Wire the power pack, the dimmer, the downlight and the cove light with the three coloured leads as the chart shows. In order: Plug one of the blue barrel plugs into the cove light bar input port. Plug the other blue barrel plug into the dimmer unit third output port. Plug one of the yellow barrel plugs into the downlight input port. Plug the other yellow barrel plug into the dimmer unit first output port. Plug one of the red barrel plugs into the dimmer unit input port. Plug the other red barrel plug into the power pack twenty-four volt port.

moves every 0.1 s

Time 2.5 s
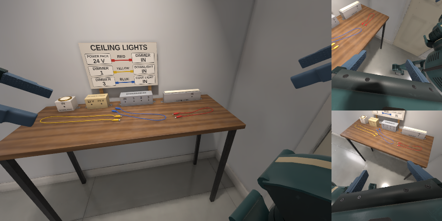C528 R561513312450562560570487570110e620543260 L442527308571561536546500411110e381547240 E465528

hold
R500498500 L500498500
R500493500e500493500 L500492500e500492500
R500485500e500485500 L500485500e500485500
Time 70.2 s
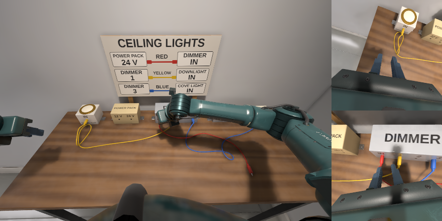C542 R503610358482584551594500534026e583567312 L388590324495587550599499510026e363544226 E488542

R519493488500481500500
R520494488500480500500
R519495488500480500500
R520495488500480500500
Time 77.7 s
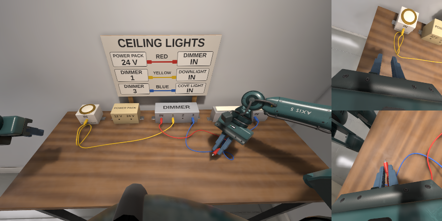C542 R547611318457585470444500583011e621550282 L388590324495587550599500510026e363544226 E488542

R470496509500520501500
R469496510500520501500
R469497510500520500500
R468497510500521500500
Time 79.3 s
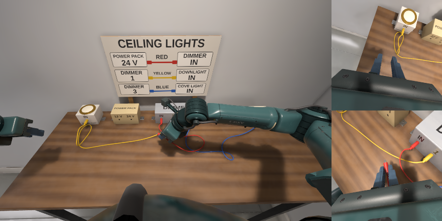C542 R495609337455585528553501585011e594564307 L388590324495587550599500510026e363544226 E488542

R469501512500520500500
R470502512500521500500
R470503512500521500500
R471503511500520500500
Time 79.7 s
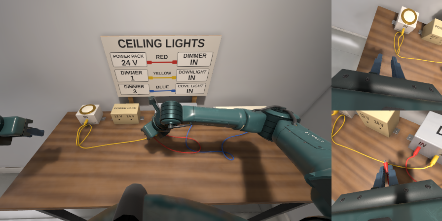C542 R482610342465585540576500565011e577569313 L388590324495587550599500510026e363544226 E488542

R471503511500520500500
R472504512500520500500
R471505512500520500500
R472505512500520500500
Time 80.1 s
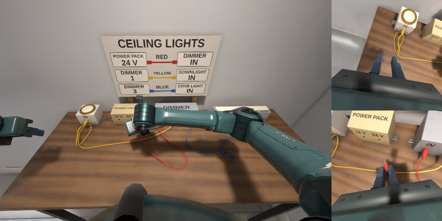C542 R471612347478585548591500541011e558573316 L388590324495587550599500510026e363544226 E488542

R474506513500520500500
R476507513500519500500e459498498
R478508513500518500500e462493498
R483509511501516500500e468490499
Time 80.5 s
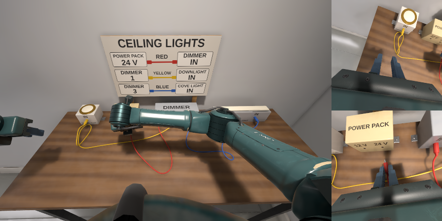C542 R461615353493585552599500514011e540572315 L388590324495587550599500510026e363544226 E488542

R488509509501513500500e475493497
R494508507500509500500e484495498
R497506506500507501500e490496499
hold
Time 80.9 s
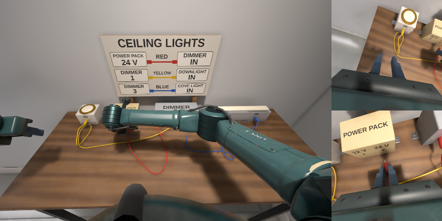C542 R459618356499585553600500501011e533569315 L388590324495587550599500510026e363544226 E488542

R500501501500501500500
hold
hold
R499500504500501500500
R499500508500503500500
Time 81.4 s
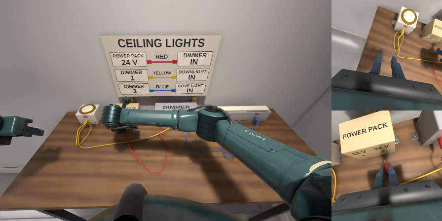C542 R459618356500585553600500501011e532569315 L388590324495587550599500510026e363544226 E488542

R499501512500503500500
R499501513501502500500
R499500512
R500500509
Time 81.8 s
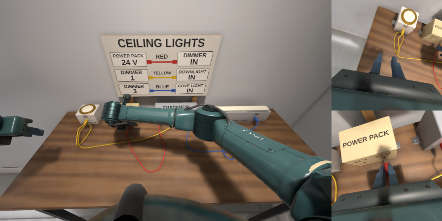C542 R458619362501584554600500497011e529568314 L388590324495587550599500510026e363544226 E488542

R500500507
R500500506
R500499504
R500500504
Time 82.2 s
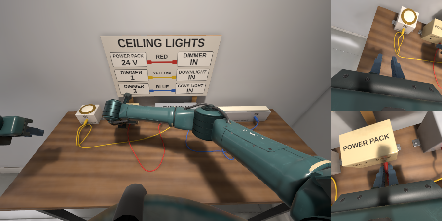C542 R458619364501584553600500497011e529568314 L388590324495586550599500510026e363544226 E488542

hold
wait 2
R500500504
R500500506502500500500e499494502
R500500508e499491503
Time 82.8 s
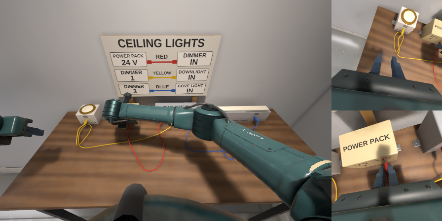C542 R458619364502584554600500497011e528567315 L388590324495586550599500510026e363544226 E488542

R500499510e499492503
R500499511e499495502
R500499512
hold
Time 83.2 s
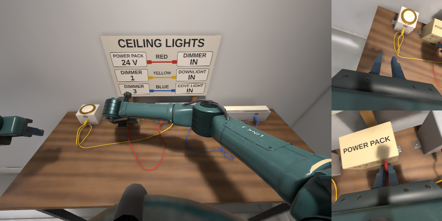C542 R458618366502585553600500497011e528565315 L388590324495586550599500510026e363544226 E488542

hold
R500498508
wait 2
R500499503501500501500
R500500499500500501500
R499500498
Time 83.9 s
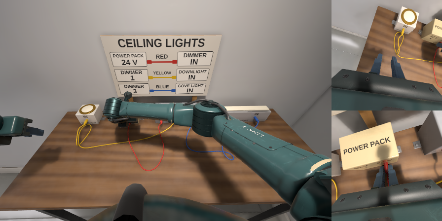C542 R458618365501585553600500497011e528565315 L388590324495587550599500510026e363544226 E488542

hold
hold
R500500498500500500515
hold
hold
